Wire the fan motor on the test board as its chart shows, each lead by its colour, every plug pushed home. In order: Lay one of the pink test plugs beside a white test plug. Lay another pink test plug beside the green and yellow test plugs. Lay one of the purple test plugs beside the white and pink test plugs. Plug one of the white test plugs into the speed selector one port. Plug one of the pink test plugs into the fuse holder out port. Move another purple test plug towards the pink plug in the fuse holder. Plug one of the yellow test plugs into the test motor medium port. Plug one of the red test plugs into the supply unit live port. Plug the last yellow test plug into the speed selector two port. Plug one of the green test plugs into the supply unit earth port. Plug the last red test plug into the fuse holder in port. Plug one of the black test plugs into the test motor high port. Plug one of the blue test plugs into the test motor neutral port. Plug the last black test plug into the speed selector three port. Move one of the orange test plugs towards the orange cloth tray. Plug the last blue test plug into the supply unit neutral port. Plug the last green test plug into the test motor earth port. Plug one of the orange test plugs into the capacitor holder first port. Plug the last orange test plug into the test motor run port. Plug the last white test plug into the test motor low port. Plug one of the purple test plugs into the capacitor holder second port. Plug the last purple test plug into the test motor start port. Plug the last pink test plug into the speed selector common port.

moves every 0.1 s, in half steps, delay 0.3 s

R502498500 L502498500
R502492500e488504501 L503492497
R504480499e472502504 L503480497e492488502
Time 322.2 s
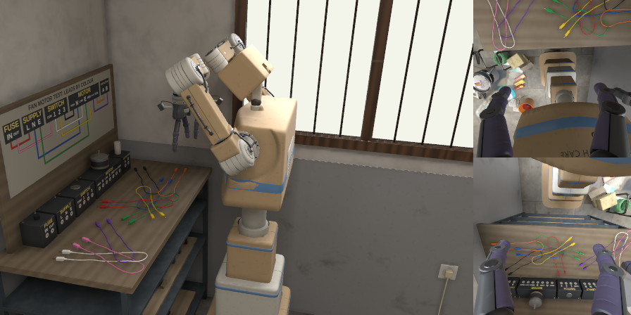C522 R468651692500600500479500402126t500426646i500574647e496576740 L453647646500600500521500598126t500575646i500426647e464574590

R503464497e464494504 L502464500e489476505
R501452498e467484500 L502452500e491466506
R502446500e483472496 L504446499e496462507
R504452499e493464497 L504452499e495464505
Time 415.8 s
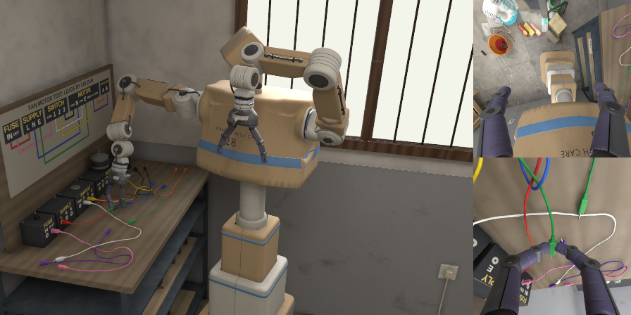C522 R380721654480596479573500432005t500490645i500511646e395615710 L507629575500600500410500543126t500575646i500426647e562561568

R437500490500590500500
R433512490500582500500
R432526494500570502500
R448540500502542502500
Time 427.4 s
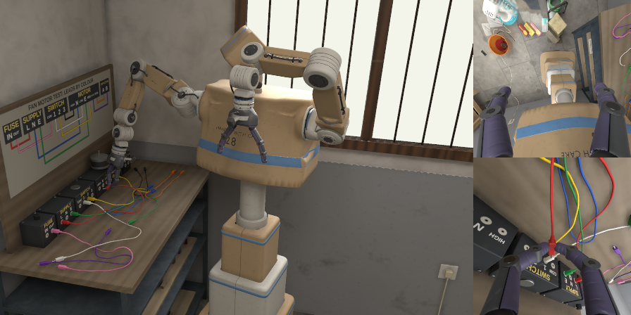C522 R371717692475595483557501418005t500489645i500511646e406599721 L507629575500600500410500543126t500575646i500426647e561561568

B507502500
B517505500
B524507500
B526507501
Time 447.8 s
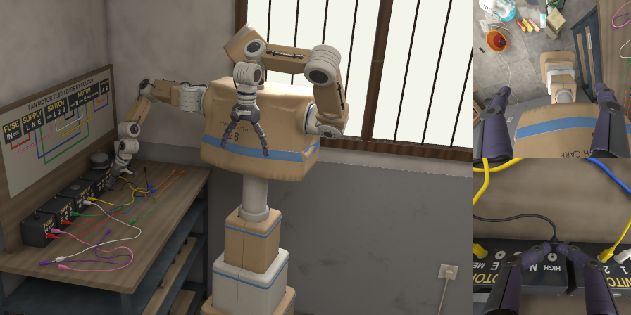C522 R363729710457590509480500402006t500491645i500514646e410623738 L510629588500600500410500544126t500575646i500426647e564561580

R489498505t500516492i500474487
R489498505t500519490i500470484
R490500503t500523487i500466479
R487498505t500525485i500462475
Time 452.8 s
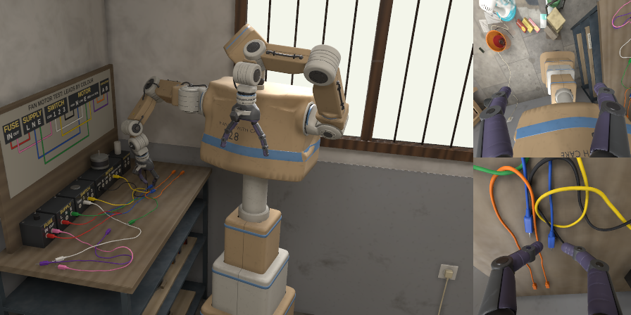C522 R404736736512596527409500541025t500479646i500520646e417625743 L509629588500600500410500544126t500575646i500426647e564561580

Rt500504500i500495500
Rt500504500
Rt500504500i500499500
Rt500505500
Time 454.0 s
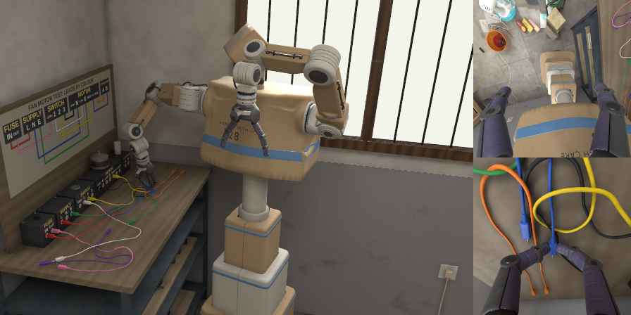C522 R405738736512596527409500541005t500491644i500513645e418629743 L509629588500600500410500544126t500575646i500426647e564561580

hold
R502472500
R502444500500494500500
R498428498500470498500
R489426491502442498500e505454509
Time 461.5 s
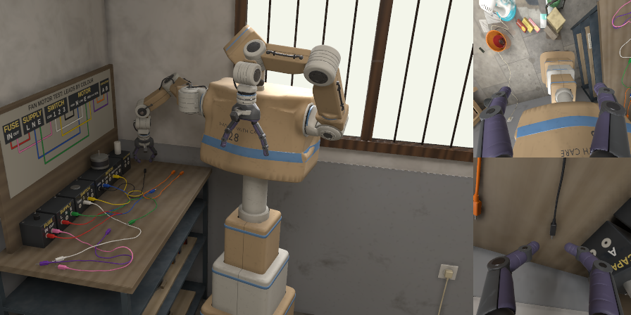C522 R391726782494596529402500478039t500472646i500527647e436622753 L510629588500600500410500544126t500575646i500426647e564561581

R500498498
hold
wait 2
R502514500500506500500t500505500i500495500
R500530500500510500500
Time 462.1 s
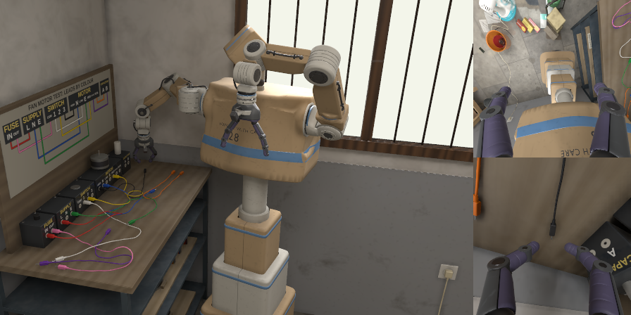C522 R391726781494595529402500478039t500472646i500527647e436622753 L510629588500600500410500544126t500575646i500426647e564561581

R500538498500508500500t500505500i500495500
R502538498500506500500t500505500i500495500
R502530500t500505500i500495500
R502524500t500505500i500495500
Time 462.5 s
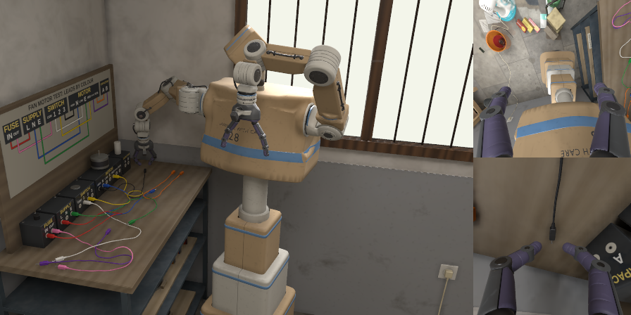C522 R391732781495596529401500483030t500477646i500523647e433627752 L510629588500600500410500544126t500575646i500426647e564561581

R502514498t500505500i500495500
R502506498t500505500i500495500
Rt500505500i500495500
R502500500t500505500i500495500
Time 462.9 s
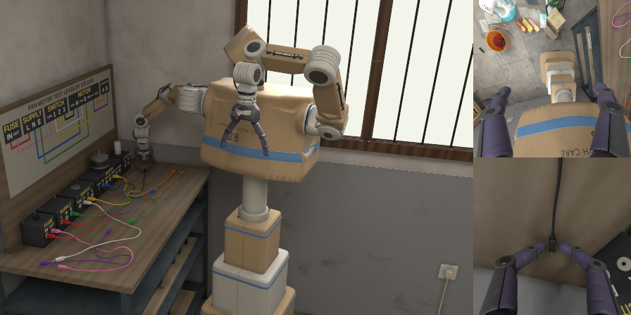C522 R391738781496596529401500485018t500483646i500517647e432632750 L510629588500600500410500544126t500575646i500426647e564561581

Rt500505500i500495500
Rt500501500i500499500
Rt500514494i500481491
Rt500526485i500464477
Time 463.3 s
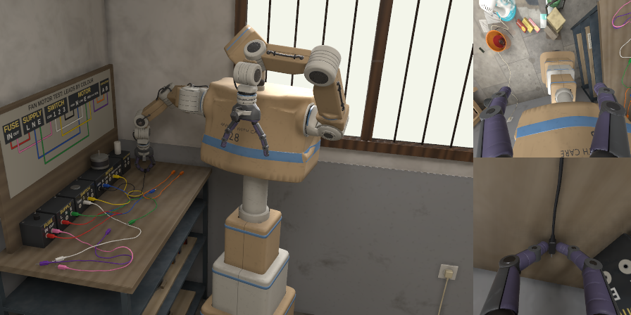C522 R391738781496595529401500485010t500487647i500513647e432632750 L510629588500600500410500544126t500575646i500426647e564561581

Rt500534478i500455465
Rt500532479
R502494500
R502470500
R504444500500494500500t500527484i500461473
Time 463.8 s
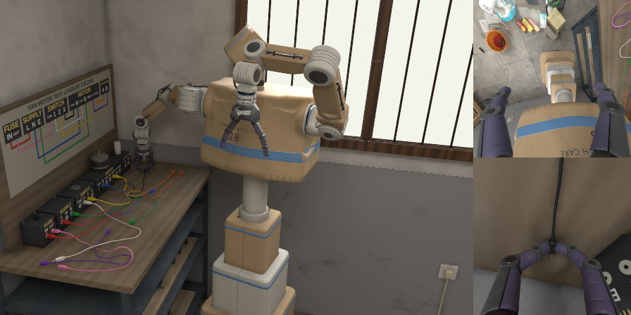C522 R391738781496596529401500485005t500490645i500511646e432633750 L510629588500600500410500544126t500575646i500426647e564561581

R506426501500462502500t500521489i500467481
R506422501498434502500t500518491i500472485
R506430501498434500500t500521489i500468481
R504446500500450500500t500525486i500464476
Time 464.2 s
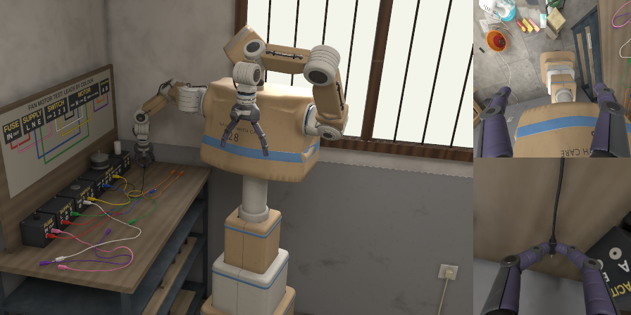C522 R391729782492595529404500473005t500490645i500511646e436623753 L509629588500600500410500544126t500575646i500426647e564561581

R502472500500474502500t500524487i500465478
Rt500518491i500472485
R502496500500498500500t500515493i500477488
hold
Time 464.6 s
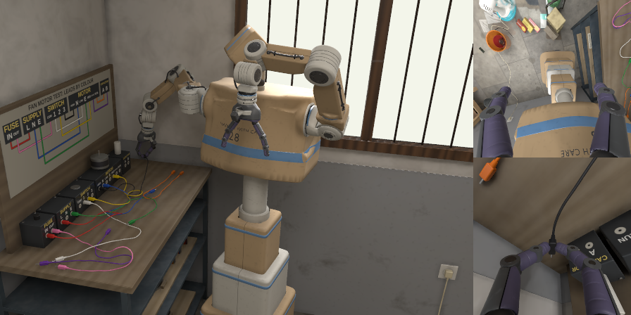C522 R391718781482596523420500440005t500489645i500511646e442612755 L510629588500600500410500544126t500575646i500426647e564561581

B501500500
B508502500
R502498500 B518504500
B527506500
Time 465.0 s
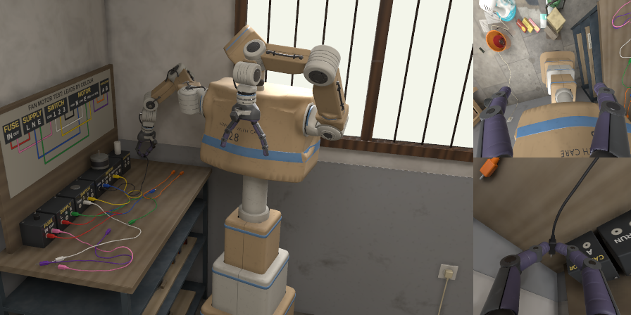C522 R391717781482596523421500439006t500489645i500511646e442611754 L510629588500600500410500544126t500575646i500426647e564561581

B528507500
B521506500
B509503500
hold
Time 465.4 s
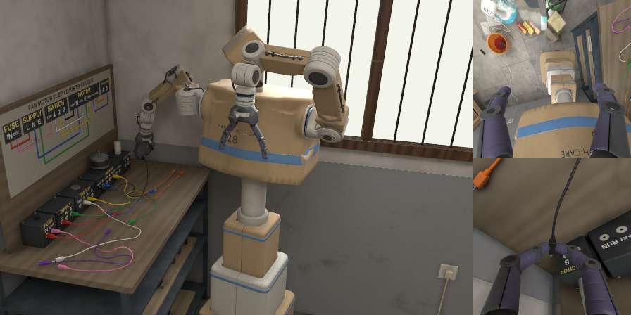C522 R389717771482596523421500439006t500489645i500511646e440611745 L507629578500600500410500544126t500575646i500426647e561561571

hold
hold
hold
hold
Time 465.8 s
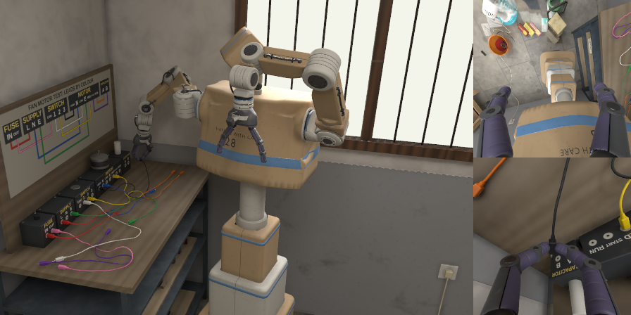C522 R389718770482596523421499439006t500489645i500511646e440612742 L507629577500600500410500544126t500575646i500426647e561561569

hold
hold
hold
hold
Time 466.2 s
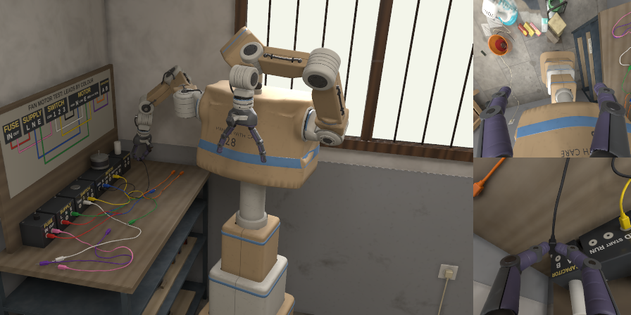C522 R388717769482596523421500439006t500489645i500511646e440611742 L507629575500600500410500544126t500575646i500426647e561561568

hold
R495496473500498500500
R486496444502492500500
R479498419502482500500e471484491
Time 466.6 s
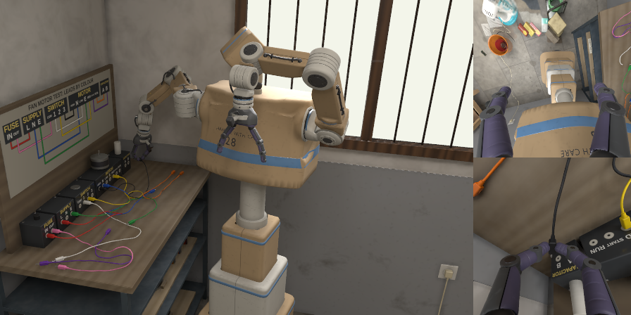C522 R388718769482596523421500439006t500489645i500511646e440611742 L507629576500600500410500544126t500575646i500426647e561561569

R473500400502474502500e459478485
R472502390502468502500e461486485
R472500390500468502500e465502488
R474500394500468502500
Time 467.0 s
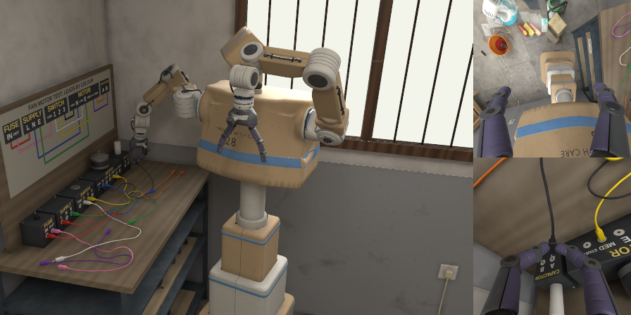C522 R384718753478595522429500430006t500489645i500511646e434608740 L507629576500600500410500544126t500575646i500426647e561561569

R474500396502468502500
R474500394502468502500
R472500392500466504500
R472500394500466504500e449520472
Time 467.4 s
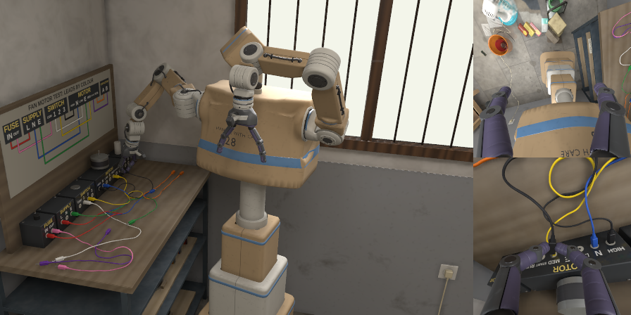C522 R377719729472595517448500414006t500489645i500511646e426609737 L507629576500600500410500544126t500575646i500426647e561561568

R470502394500468502500e444526465
R467514402500476502500
R463528415500484502500
R467542452
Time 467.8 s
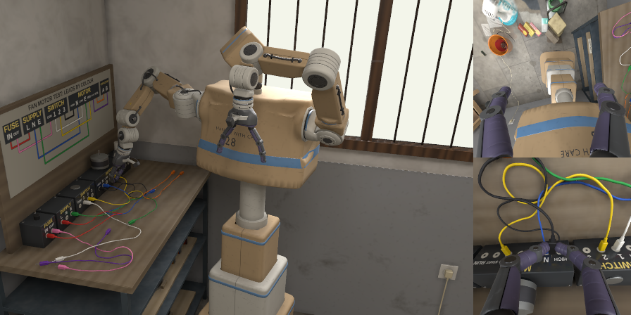C522 R370719705467594510471500404006t500489645i500511646e414612730 L507629576500600500410500544126t500575646i500426647e561561569

R474546485500496500500t500517492i500474487
R488526503t500520490i500470483
R498504504t500524487i500466478
Rt500523487i500467479
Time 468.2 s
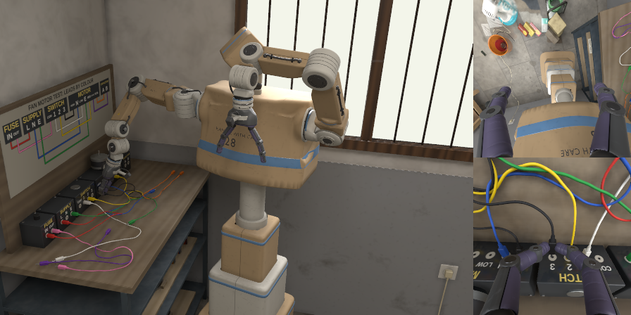C522 R362729693466594508479500402006t500489645i500511646e401618719 L507629575500600500410500544126t500575646i500426647e561561569

Rt500517492i500474486
Rt500515493i500477488
hold
R504498500
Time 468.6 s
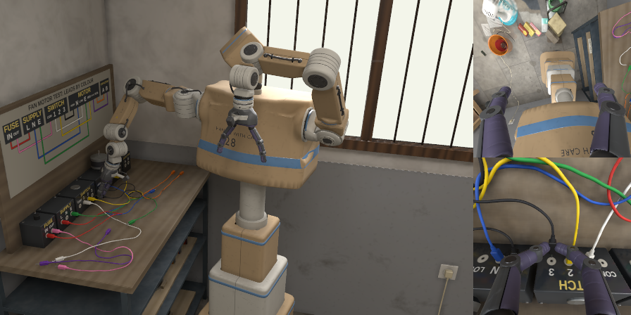C522 R362729693466594507479500402006t500489645i500511646e401618719 L507629576500600500410500544126t500575646i500426647e561561569

R506498503
hold
hold
hold
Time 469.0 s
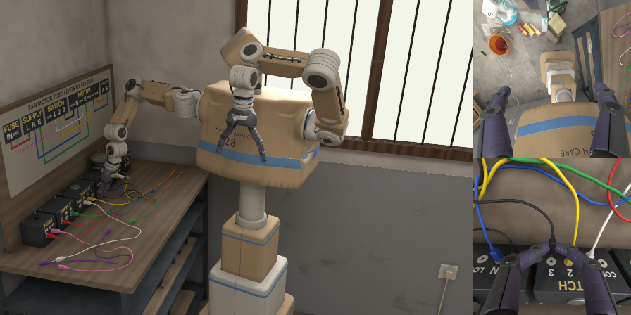C522 R362730693466594507479500402006t500489646i500511646e401618719 L507629576500600500410500544126t500575646i500426647e561561569

R492494501500502502500
R482494502
R475494505
R475496507
R483498506
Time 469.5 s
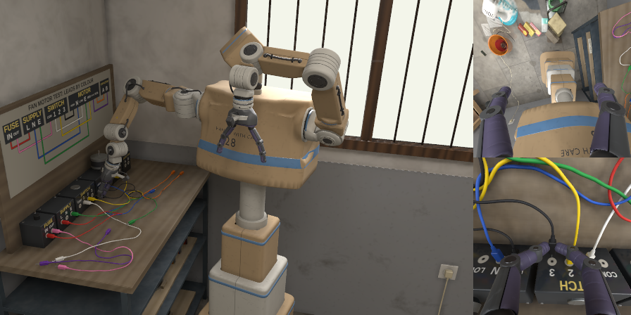C522 R360729693465593508478500402006t500489646i500511646e400618718 L507629576500600500410500544126t500575646i500426647e561561569

R490496503t500517492i500474487
R494496503t500520490i500470483
R492498503t500524487i500466479
R487498505t500527484i500462474
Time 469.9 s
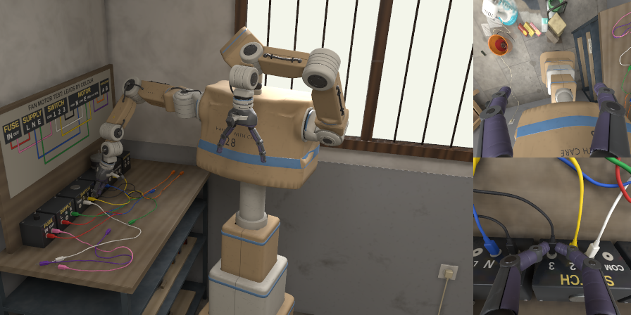C522 R356729694466594508478500402006t500489646i500511646e399619717 L507629576500600500410500544126t500575646i500426647e561561569

R485498504t500529482i500459470
R483498504t500532479i500455465
R483498504
R483498504t500531480
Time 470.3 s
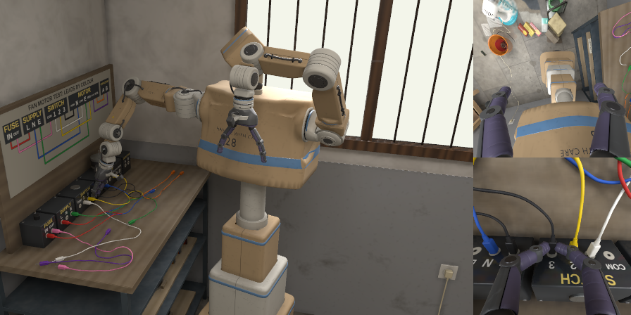C522 R355729695466594507479500402005t500490645i500511646e399619716 L507629576500600500410500544126t500575646i500426647e561561569

Rt500531479i500456466
hold
hold
R496498502500502504500
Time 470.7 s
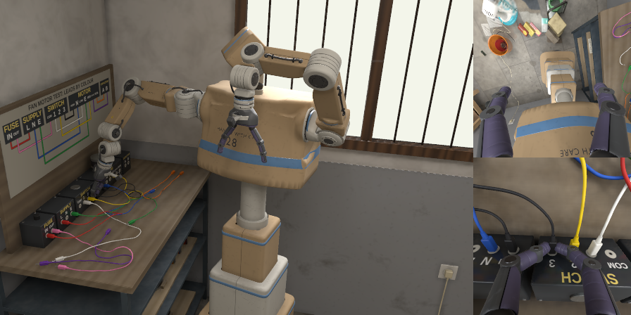C522 R354730695466594507479500402005t500490645i500511645e399619716 L507629575500600500410500544126t500575646i500426647e561561569

R508496499
R508496499
hold
hold
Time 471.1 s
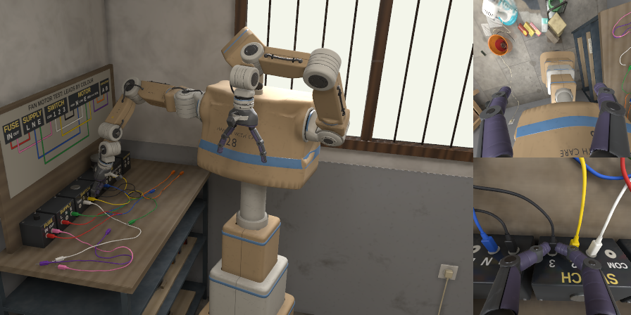C522 R354730695465593508478500402005t500490645i500511646e399619716 L507629576500600500410500544126t500575646i500426647e561561569

Rt500529482i500458470
Rt500521489i500469482
Rt500507497i500488496
Rt500499500i500501500
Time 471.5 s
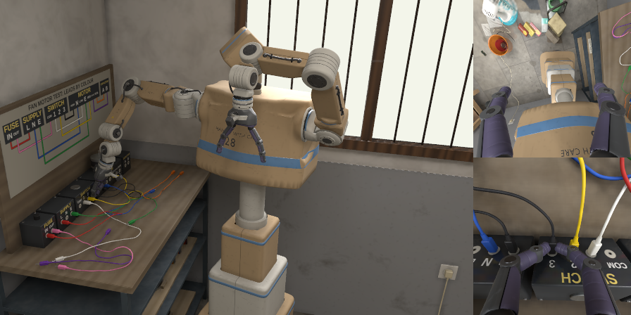C522 R354730695465593508478500402005t500490645i500511646e399619717 L507629576500600500410500544126t500575646i500426647e561561569

R506494501t500497500i500503500
R508492501t500496499i500505499
R514476498t500484500i500515500
R523460497500502500500e525496527
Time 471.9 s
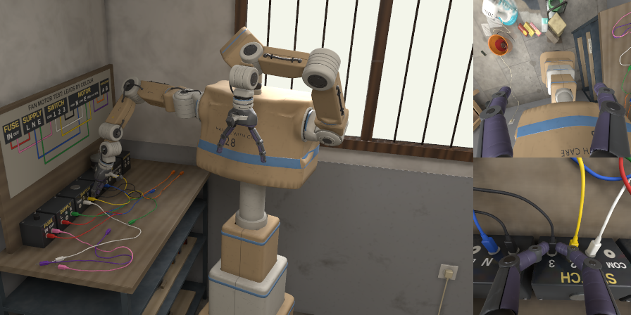C522 R355729695465593508478500402010t500487646i500513646e399619717 L507629576500600500410500544126t500575646i500426647e561561569

R539448494500510500500t500490501e525492529
R552448490500520500500i500504500
R552462488500542500500
R546482487500560500500
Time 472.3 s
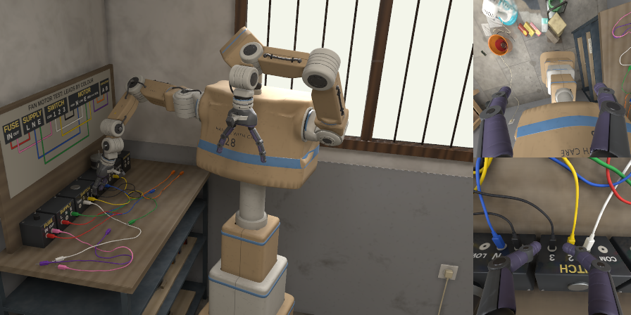C522 R360722693465593508475500403038t500472646i500527646e404617722 L507629576500600500410500544126t500575646i500426647e561561569

R538494488500558500500
R529498493500542500500
R519496496500524498500
hold
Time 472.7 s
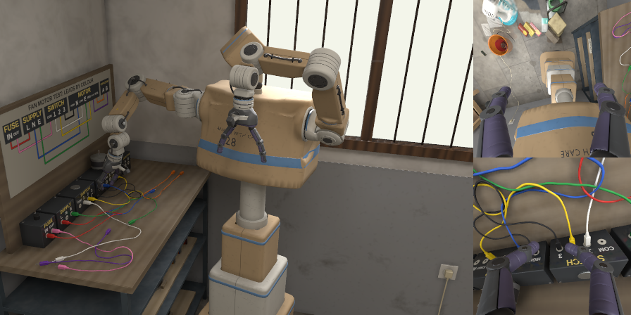C522 R369717691470593520442499418040t500472646i500528646e400617718 L507629575500600500410500544126t500575646i500426647e561561568

R504498500
hold
B500500499
B499502491
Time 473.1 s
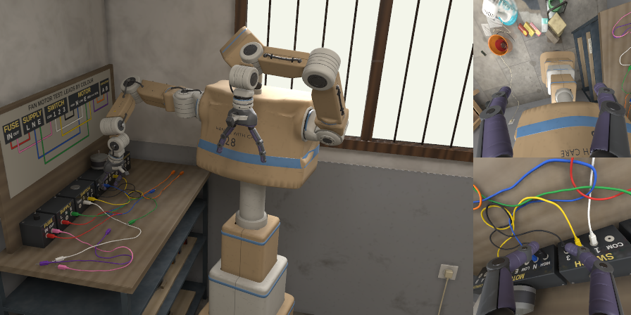C522 R371717691473594523434500425040t500472646i500528646e398618715 L507629576500600500410500544126t500575646i500426647e561561568

B498505475
B497508459
B495510447
B494511438
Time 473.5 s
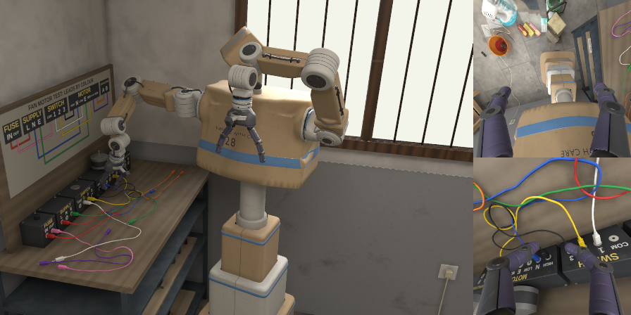C522 R374717696474594524431500427040t500472646i500528646e402618720 L505629576500600500412500547126t500575646i500426647e560561567

B494512434
B495512436
B495511444
B496508457
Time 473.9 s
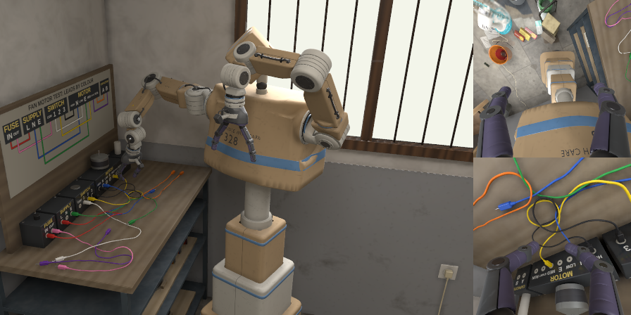C522 R391717721479594528420500441040t500472646i500528646e422618740 L499629580500600500422500562126t500575646i500426647e550561561

B498505472
hold
hold
hold
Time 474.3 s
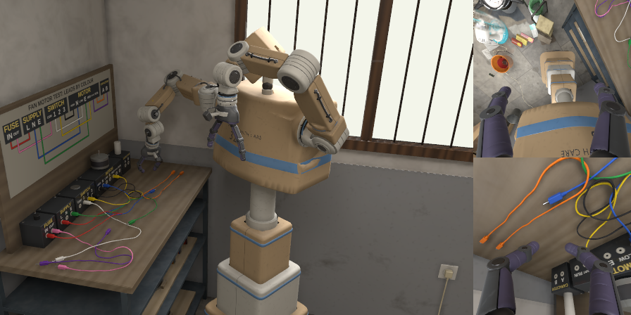C522 R407717738483594531412500452040t500472646i500528646e440618752 L494629583500600500431500572126t500575646i500426647e542561558

hold
hold
R516498523500508500500
R526500549498518500500
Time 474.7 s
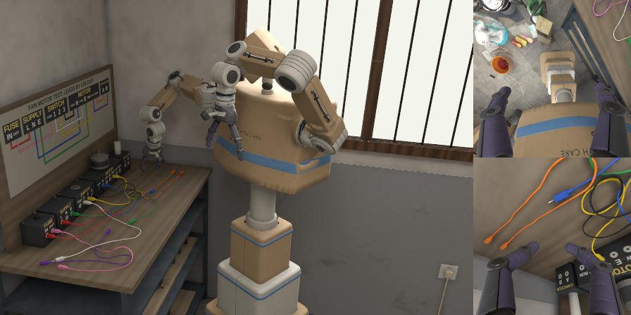C522 R407717738483594531412500452040t500472646i500528646e440618752 L494629583500600500431500572126t500575646i500426647e542561558

R536502572498534499500
R542502589496548499500
R545504592496554499500e546496522
R548504595496556499500e546502520
